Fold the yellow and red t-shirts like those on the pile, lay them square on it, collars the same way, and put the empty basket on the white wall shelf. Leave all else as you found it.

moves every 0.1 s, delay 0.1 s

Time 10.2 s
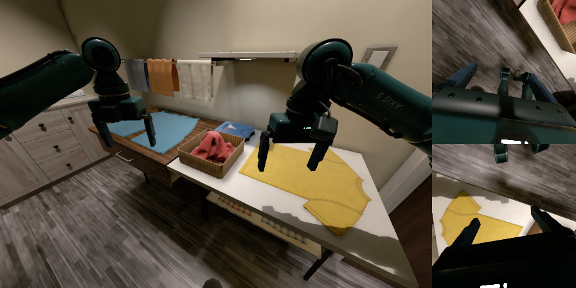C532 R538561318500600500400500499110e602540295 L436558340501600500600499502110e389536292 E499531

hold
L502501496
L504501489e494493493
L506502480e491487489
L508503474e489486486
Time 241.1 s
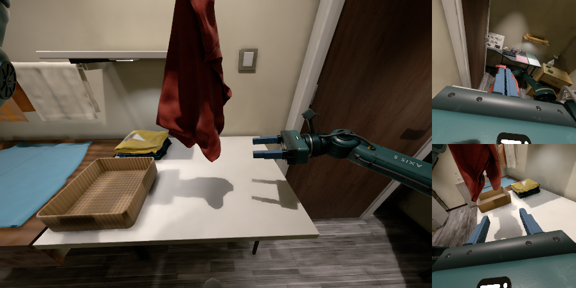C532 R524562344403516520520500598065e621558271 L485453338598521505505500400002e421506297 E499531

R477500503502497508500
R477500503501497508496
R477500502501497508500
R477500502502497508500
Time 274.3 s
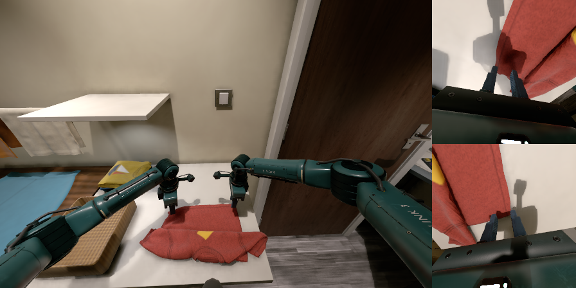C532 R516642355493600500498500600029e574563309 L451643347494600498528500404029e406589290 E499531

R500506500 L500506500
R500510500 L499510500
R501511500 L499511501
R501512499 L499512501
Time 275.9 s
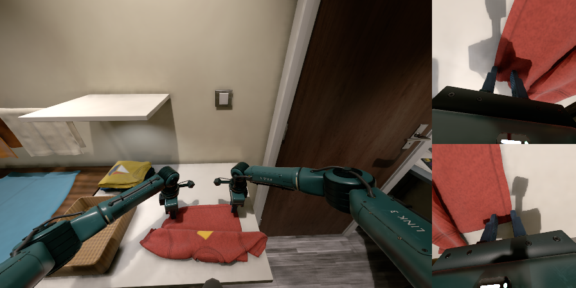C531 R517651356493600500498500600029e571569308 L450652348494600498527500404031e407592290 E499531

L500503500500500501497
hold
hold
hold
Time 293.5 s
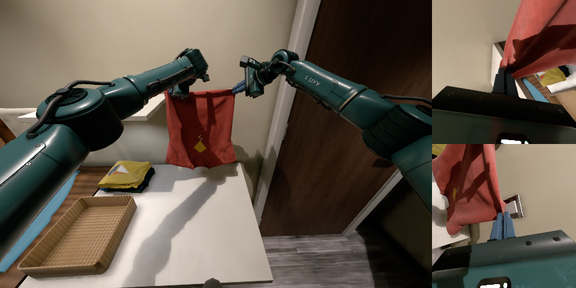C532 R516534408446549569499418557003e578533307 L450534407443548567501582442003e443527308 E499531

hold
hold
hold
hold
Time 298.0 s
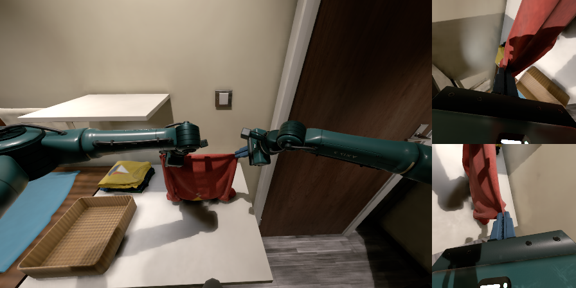C532 R517584363451567555499436577003e607546291 L450584361449566556502566425003e409541305 E499531

R500522477495502497500 L500523478496503496500
R500522477495502497500 L501522478496503496500
R501523477494502497500 L501522478496503496500
R501522477494502497500 L500522477496503496500
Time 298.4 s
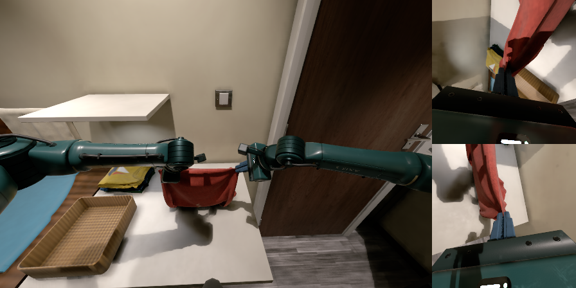C532 R517594353456573552498441581003e608549290 L450594352456571554501561421003e403545303 E499531

R501522477495502497500 L500522477496503496500
R500522477495502497500 L500522478497502496500
R500522477495501497500e498504501 L501522478496503496500
R500522477495501496500e499505501 L500522477496503496500
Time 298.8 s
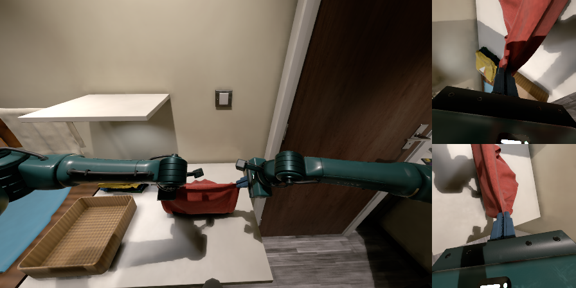C532 R518603344461579548499448585003e609552290 L450603342462576552502557418003e399550300 E499531

R500522477495502497500e499506501 L500522477496503496500
R500522477496502497500 L501523477497503495500
R501522477497502496500 L501522478497503494500
R501522477498502496500 L500522478497503493500
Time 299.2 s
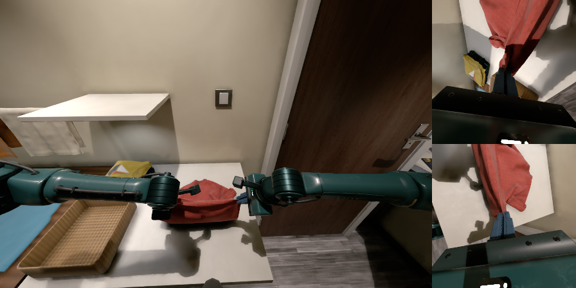C532 R518612334466583544498453588003e608554290 L451612332470581550502553415003e394555297 E499531

R500522477499502496500 L500522477497504494500e488508489
R500522477499502496500 L501522477497504494500
R500523477499502496500 L501522477497504493500e487514485
R501523477499502496500 L500523478497504493500e485517482
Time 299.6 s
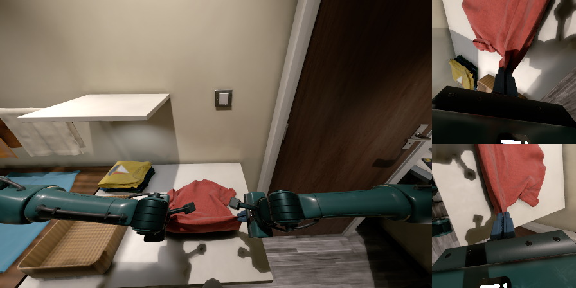C532 R518622324472586543498454589003e606559291 L451622323480585548502549413003e389559292 E499531

R501522477499502496500 L500522478498504493500e488514483
R500521477499502496500 L501522477498503493500
R500522477499503496500 L501522477497503493500
R500522477499502496500 L500521477497504493500
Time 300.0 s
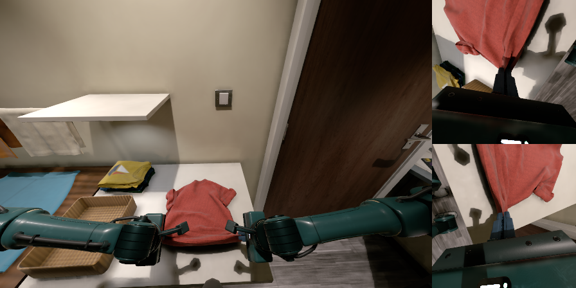C532 R518632315479588543498455589003e604566292 L451632313492588546502546411003e383565285 E499531

R501522477499502495500e489517503 L500521477498504493500
R501521476498502496500e489516502 L501522476498504493500
R501521476498502496500e489517501 L501522476498503493500
R501520478498502496500e490517500 L500520478498503494500
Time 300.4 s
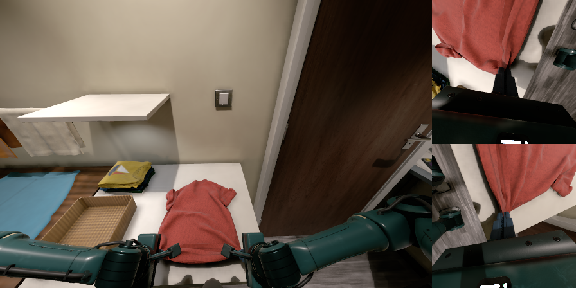C532 R518641305485589542499457590003e599574292 L451641303503590543502543410003e378569277 E499531

R500518480498502497500e490516499 L500517480498503494500
R500514484498501498500e493513498 L500514484498503495500
R500510487499500498500e494510499 L500511487499502496500
R501506493e497505500
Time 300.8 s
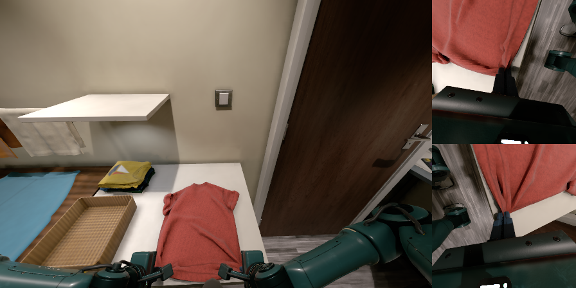C532 R518648297490591541498459591003e595580292 L451648295512591541501541409003e375571271 E499531

hold
L500500500
hold
hold
R500500500500500500515 L500500500500500500514
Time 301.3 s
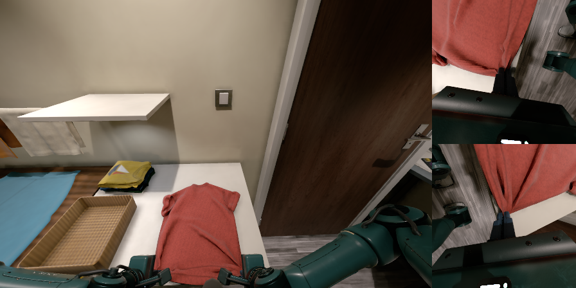C532 R519649296491591541498459591003e594582292 L451649294513590541501541409003e374572269 E499531

R500500500500500500509 L500500500500500500508
hold
hold
hold
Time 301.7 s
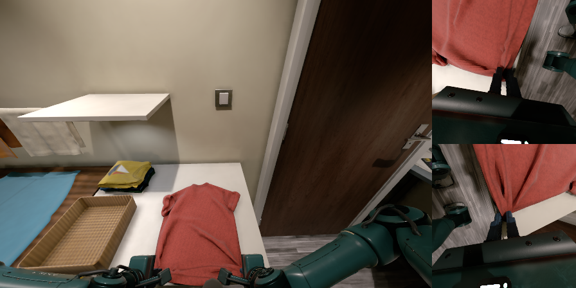C532 R518649296491591541498459591012e594582292 L451649294513590541501541409011e374572269 E499531

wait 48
R500500499498500500500 L500501499498500500500
R500501497496500500500 L500501497496500500500
R500501495494500500500 L500501495493500500500
R500502492491500500500 L500502492491500500504
R500502490490500500500 L500502490490500500500
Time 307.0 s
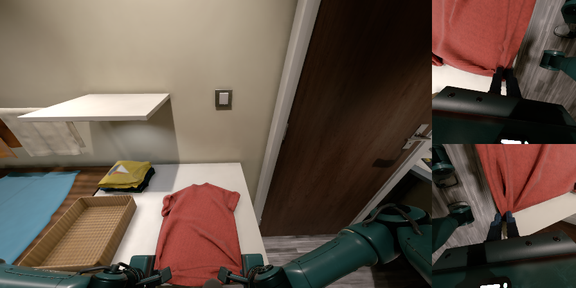C532 R518649295491593536498464593012e595581292 L451649293513593536501536407011e374571270 E499531

R501502488489500499504 L501503488489500500500
R501502487489500499500 L501503487489500500497
R500503486489500500500 L501502486489500499500
R500503485489500500500 L500502485489500499500
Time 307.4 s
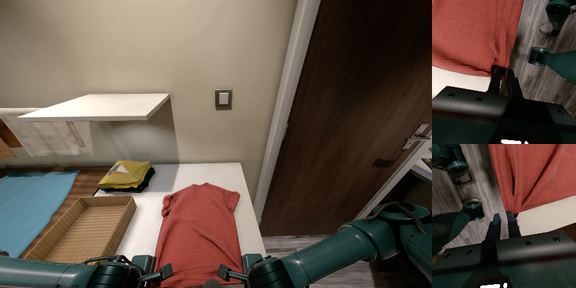C532 R519650290491597521498479598016e595580292 L451650288513597521502521402012e375570271 E499531

R500502485489500500500 L500502485489500500504
R501499488491500500500 L500500488491500500500
R502496491493500500504 L499497491493500500504
R502489494495500500500 L498489493495501500500e498490501
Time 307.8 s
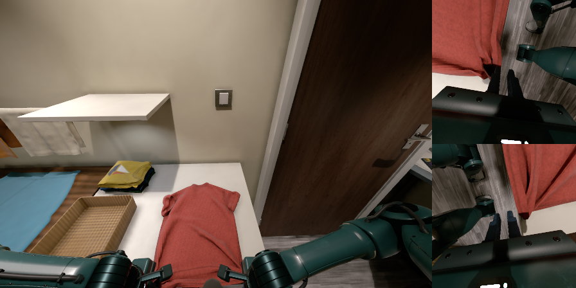C532 R519651284491599506498494600016e596579292 L452651282514599506502506400016e375569272 E499531

R502482496497500499505 L498482495497501500503
R502479497498500499500 L498479497498500500500
R501479498 L499479499
R501480501 L499480501
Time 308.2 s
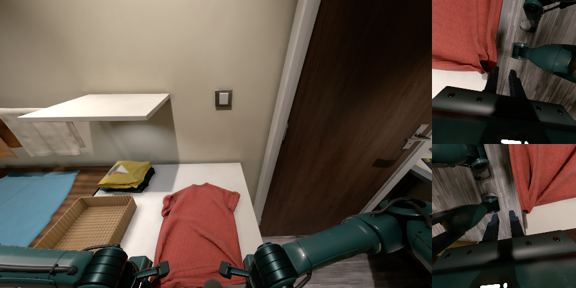C532 R519644282492600501498499600023e597576293 L451644280514599501502501400023e373564271 E499531

R502481503500500500503 L498481502499500500503
R502481505 L497482504
R503482506e503485503 L497482506
R503484508 L497483507
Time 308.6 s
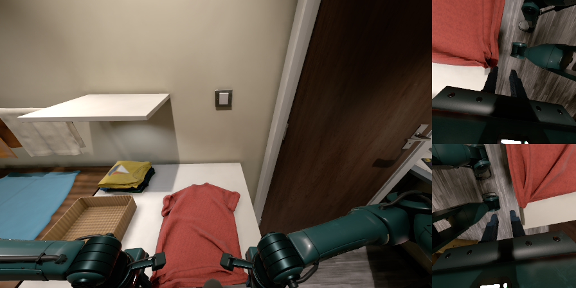C532 R520636283491600500499500600026e598572294 L450636281514599500502500400026e371560270 E499531

R502486508 L497485508
R502488507 L498489507
R501491506500500500505 L499491506500500501505
L499495504
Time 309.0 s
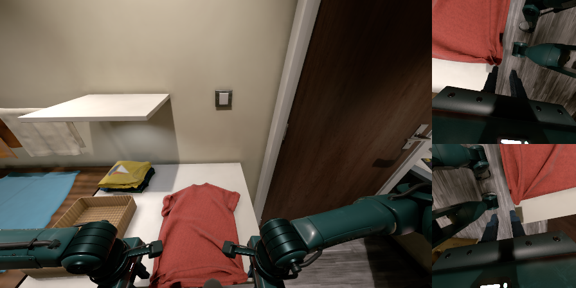C532 R521629286491600500499500600026e600567294 L449630284515599500502500400026e370557269 E499531

R500499501
R500500500500500500497 L500500500500500500497
hold
hold
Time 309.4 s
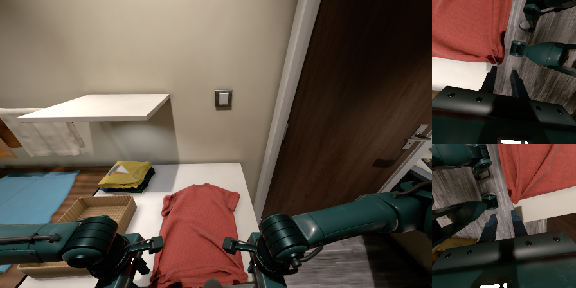C532 R521628286491600500499500600029e600566295 L449628285514599500502500400028e370556269 E499531

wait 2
B502503500
B510509500
B520517500
R499500502 B528524501
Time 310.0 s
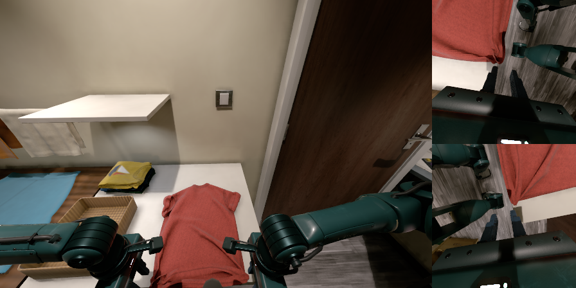C531 R521628287491600500499499600028e600566295 L449628285513599500502500400028e370556270 E499531

B532527501
B531527501
B525522500
L500500500 B515513500
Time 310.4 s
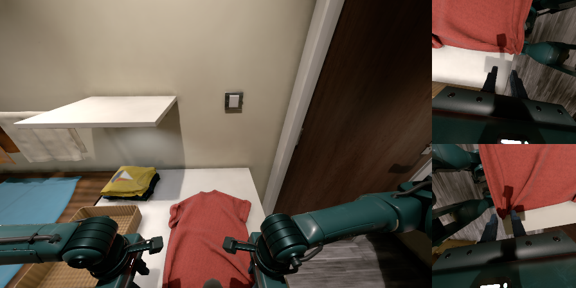C532 R521628286491600500499500600028e601566294 L449628285514599500502500400028e370556269 E499531

hold
hold
hold
hold
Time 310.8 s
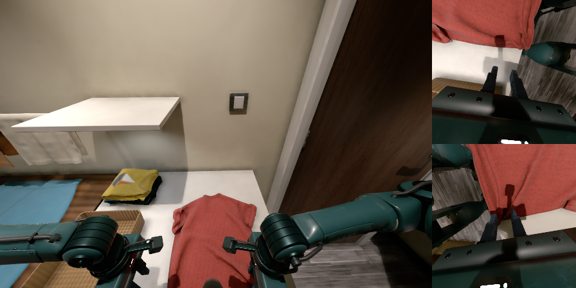C532 R521628287491600500499500600028e600566295 L449628285514599500502500400028e370556269 E499531

hold
hold
R501498510500501499500 L505498509500499501500
R501496521500503499500 L509495520500498502504
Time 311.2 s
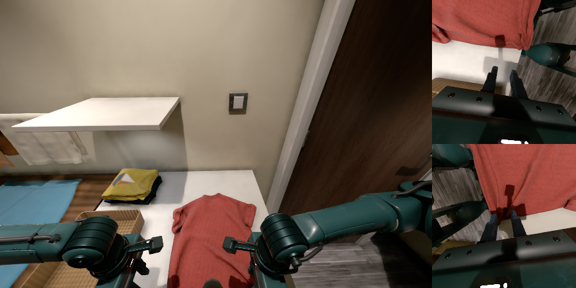C532 R521628287491600500499500600028e600566294 L449628285514599500502500400028e370556269 E499531

R502493532500505498500 L513493531500498503500
R503492538500505498500 L515492536500497503497
R502491541500505498500 L517491538500497504500
R502492541500506497505 L517491539499497504500
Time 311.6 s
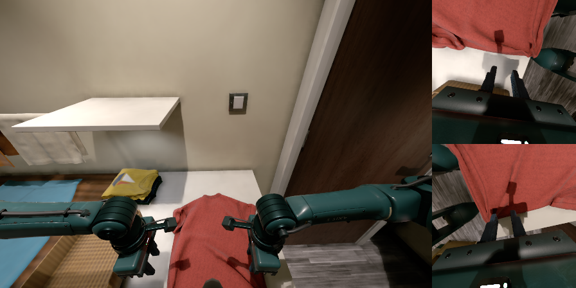C532 R522625299493600500504500600028e600563295 L454626297510600500505500400029e377556280 E499531

R502492541500506497500 L517491539500496504500
R502492541500505497497 L516492538500496503500e526494525
R503492539500505498500 L516492536500497503500e526493523
R502493535500505498497 L514492533500498503504e525493520
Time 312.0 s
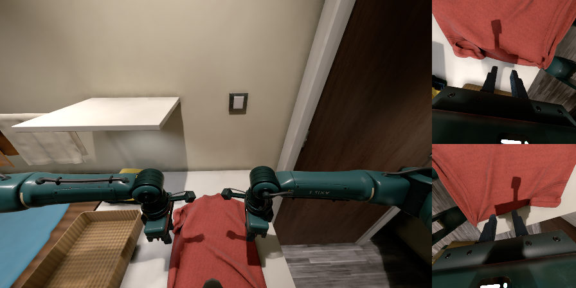C532 R523622316497600500513500599033e597560298 L461622313504600500511499401029e388554292 E499531

R502494528500504498500 L512494527500498503500
R501495521501503499500 L508496520500498502497
R501497511 L504498510
hold
